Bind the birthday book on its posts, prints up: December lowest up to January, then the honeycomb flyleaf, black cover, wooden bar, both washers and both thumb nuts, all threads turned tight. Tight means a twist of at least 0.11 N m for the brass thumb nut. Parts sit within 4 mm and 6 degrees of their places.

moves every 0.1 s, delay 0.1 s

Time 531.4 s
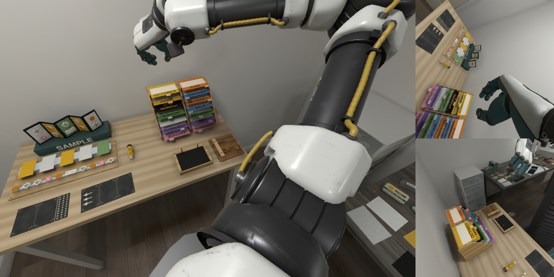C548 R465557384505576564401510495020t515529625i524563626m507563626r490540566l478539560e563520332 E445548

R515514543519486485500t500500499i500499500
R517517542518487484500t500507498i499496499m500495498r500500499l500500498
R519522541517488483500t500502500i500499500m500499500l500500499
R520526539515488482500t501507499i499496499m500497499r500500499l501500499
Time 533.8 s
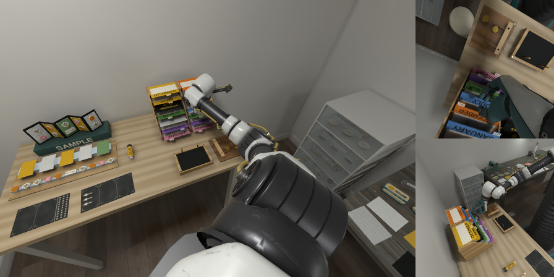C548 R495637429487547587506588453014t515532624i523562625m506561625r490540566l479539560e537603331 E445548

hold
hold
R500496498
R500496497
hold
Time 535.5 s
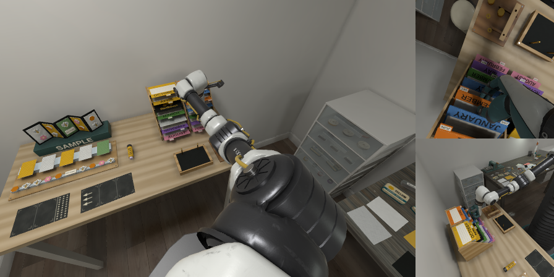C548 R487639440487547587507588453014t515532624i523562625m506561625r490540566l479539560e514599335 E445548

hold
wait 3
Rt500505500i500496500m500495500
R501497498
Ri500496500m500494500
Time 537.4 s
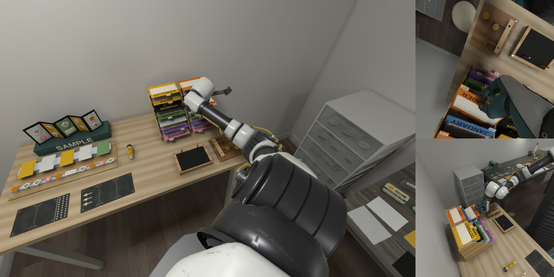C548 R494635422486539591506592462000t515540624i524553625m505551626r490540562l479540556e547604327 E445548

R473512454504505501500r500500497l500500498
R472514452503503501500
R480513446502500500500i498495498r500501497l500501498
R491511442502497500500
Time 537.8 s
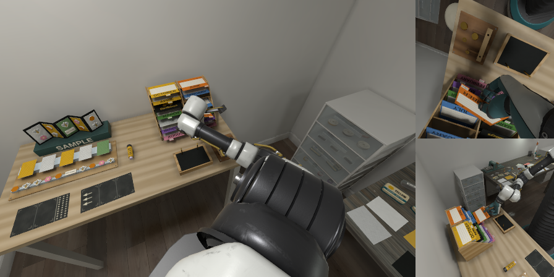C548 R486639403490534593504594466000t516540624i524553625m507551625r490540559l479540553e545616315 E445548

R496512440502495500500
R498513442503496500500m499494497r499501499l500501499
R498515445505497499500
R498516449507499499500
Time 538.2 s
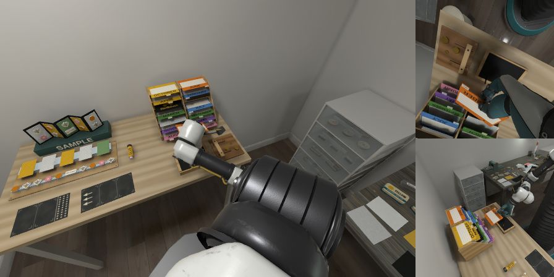C548 R484645380485531594505595469000t516540624i523553625m507551625r490541557l478541552e546626295 E445548

R500517452508500498500t500515495r500502499
R502512462
R505508473
R505503486
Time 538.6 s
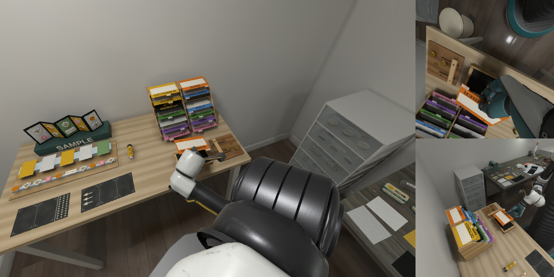C548 R485650364485524596507597477000t515540625i523553625m506551626r490543556l478542551e544632273 E445548

hold
hold
hold
hold
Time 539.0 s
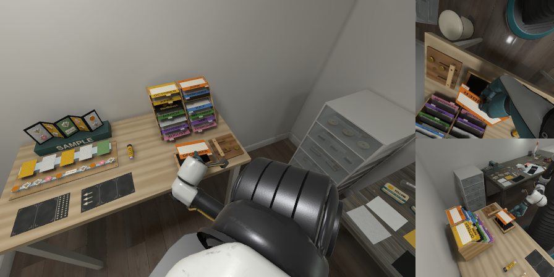C548 R486651361485524596507597477000t515540625i523553625m506551626r490543556l478542551e544632271 E445548

R498499499
R498499499501500499500
R498501501501498497500
R497504502501497495500
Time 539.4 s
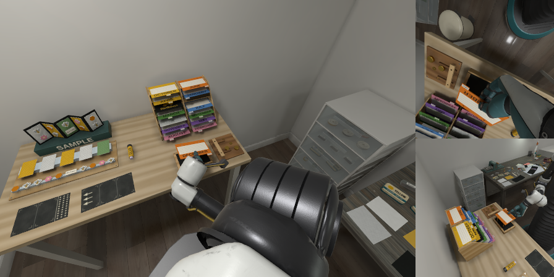C548 R486651361485523596508597478000t515540625i523553625m506551626r490543556l478542551e544632270 E445548

R497505502501497495500
R497506501501498496500
R498505500
R498505500t499515494
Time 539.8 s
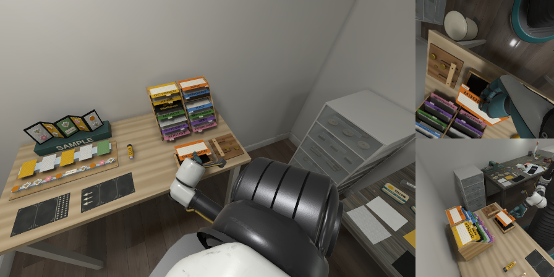C548 R485654362483523596515597479000t515540625i523553625m506551626r490543556l478542551e542632269 E445548

R499504499
R499504499
R499505499
R499507500500500499500
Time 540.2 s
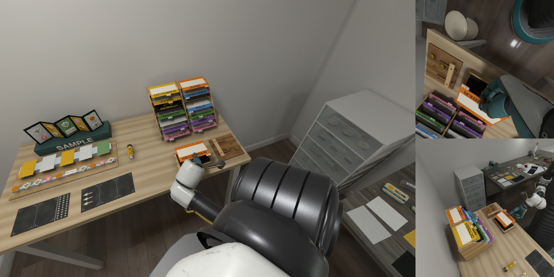C548 R485656362483523596515597479000t515540624i523553625m506551626r490543556l478542551e542632269 E445548

R499508500496500497500
R498510501492499495500
R498510502487499492500
R498511502485499490500
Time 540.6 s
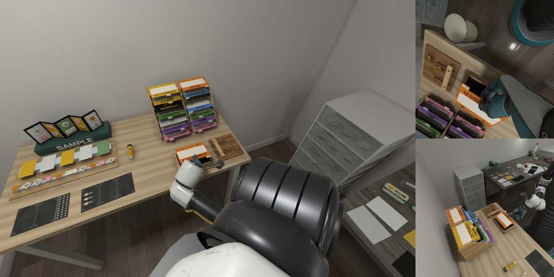C548 R485660362484531594519594473000t515540624i523554625m506551626r490543556l478542551e540633272 E445548

R498506502489500493500
hold
R499500499
hold
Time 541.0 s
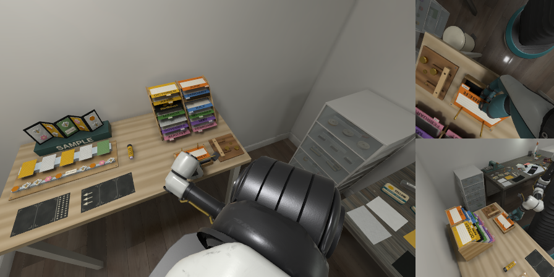C548 R485664363486543589527588461000t515540624i523554625m506551626r490543556l478542551e537633276 E445548

hold
hold
hold
R498499500
hold
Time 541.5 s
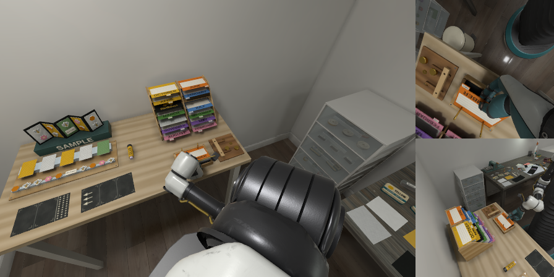C548 R485664363486543589526588461000t515540624i523554625m506551626r490543556l478542551e537633276 E445548

R498499500
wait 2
Rt499508497i500497499m500496498
R500498497t500501500i500499500m500499500
R502498493t500498500i500502500m500502500
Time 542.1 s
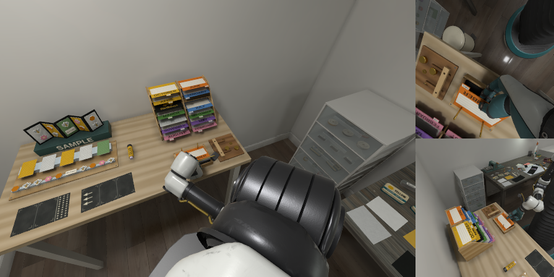C548 R485664363486543589526588461000t515539625i523554625m507552626r490543556l478542551e536633276 E445548

R504497489t500496500i500504500m500504500
R506492484t500494499i500508500m500510499r500499502l500499501
R506484483m500508499r500498504
R501473494t500497500i500502500r500497505l501498505
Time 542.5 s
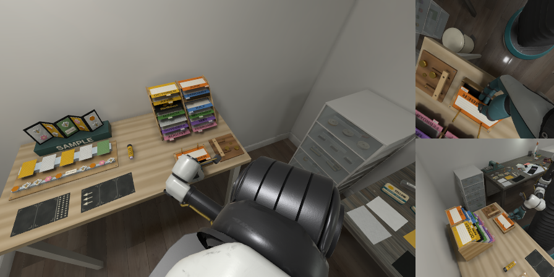C548 R487660357486543589526588461013t515533624i523562625m507561625r490542558l478541552e538633272 E445548

R494466511500500501500m500501500r500499506l501499504
R485470530499500505500
R479478542498501510500r500501503l500500502
R474487548497501513500r500500502
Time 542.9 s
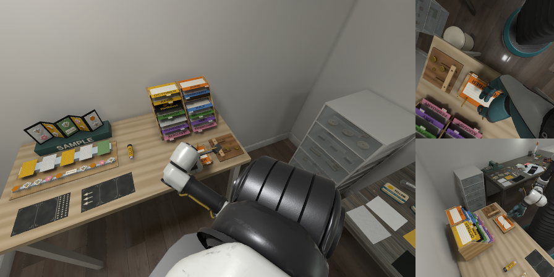C548 R483650367484543589520589460013t515533624i523560625m507561625r490541563l479540556e538631286 E445548

R472492549496501512500r500500502l500500502
R469497548496501507500l500500502
R467500548496500503500r500499501
R465503547497499500500r500499501
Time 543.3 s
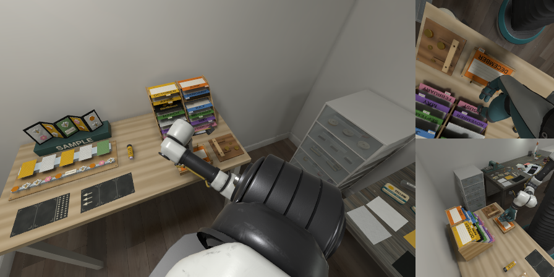C548 R471649386480546587510589455013t515533624i523560625m507561625r490541565l478540559e528627304 E445548

R468506545497499499500l501500501
R475513535
R484520526500500500500
R491524518
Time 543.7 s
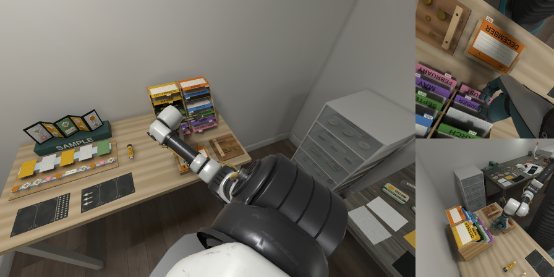C548 R461654401480548585510587453013t515533624i523560625m507561625r490540566l479539559e513622311 E445548

R493522514502500500500
R493515513
R493506514
R494500513
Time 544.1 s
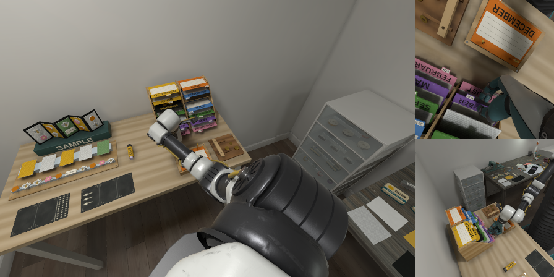C548 R458661408481547586510588454013t515533624i523560625m507561625r490540566l479540559e506620313 E445548

R495499511
R497498506
hold
hold
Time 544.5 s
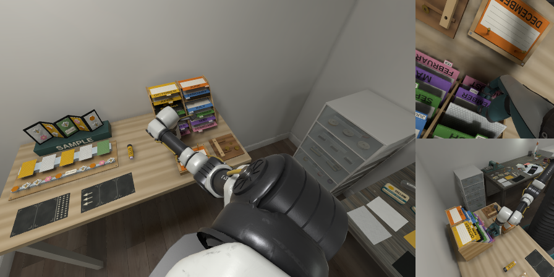C548 R457661411480547586510588454013t515533624i523560625m507561625r490540566l479540559e503618315 E445548

hold
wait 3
R501498498
hold
hold
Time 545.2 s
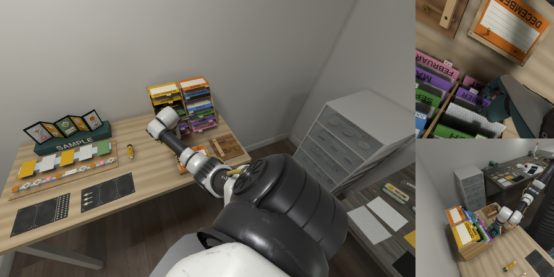C548 R457661411480547586510588454013t515533624i523560625m507561625r490540566l479540559e504618315 E445548

hold
R500497499t500505500i501496500m500495500
hold
R500496499t500505500i500496500m500495500
R501495498t500505500i500496500m500495500
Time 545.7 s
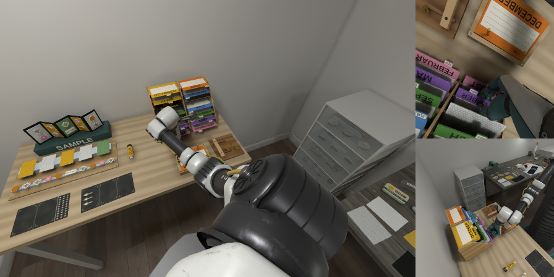C548 R457661411480547586510588454004t515537625i524556625m507556625r490540566l479540559e504618315 E445548

R501494497t500505500i500496500m500495500
R502494495i500495500m500497500
R504490490498500499500t500505499i499499500m499498499
R507487482495500499500t501510496i499497498m499496497r500500498l500500499
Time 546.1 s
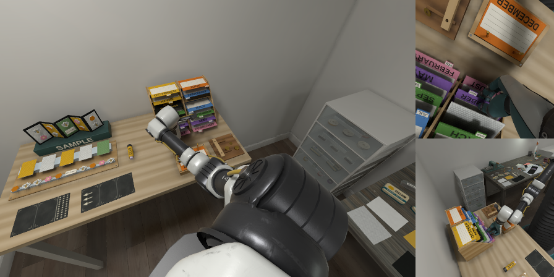C548 R458659409481548586511588453000t515539625i524554626m507554626r490540566l479540559e505619315 E445548

R512485473493500498500t502516494i498495497m499493496r500500497l500500497
R515485465492500498500t502515494
R518486456i498493498m499491496r500500497l501500497
R521487450499500500500r500500497
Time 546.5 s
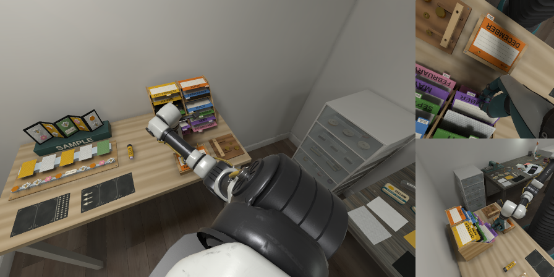C548 R463654396482556581513583446000t515542624i523555625m506555626r490540563l479540556e514622311 E445548

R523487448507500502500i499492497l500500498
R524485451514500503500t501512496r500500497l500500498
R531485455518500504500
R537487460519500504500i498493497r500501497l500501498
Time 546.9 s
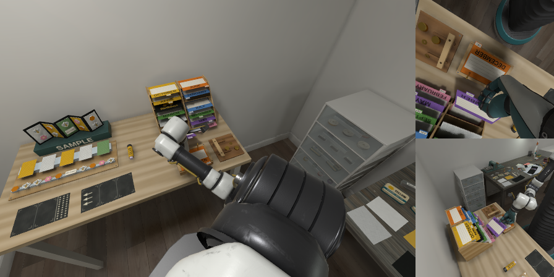C548 R473648378480542588510591459000t515541624i524553625m506553626r490540560l479540554e532629297 E445548

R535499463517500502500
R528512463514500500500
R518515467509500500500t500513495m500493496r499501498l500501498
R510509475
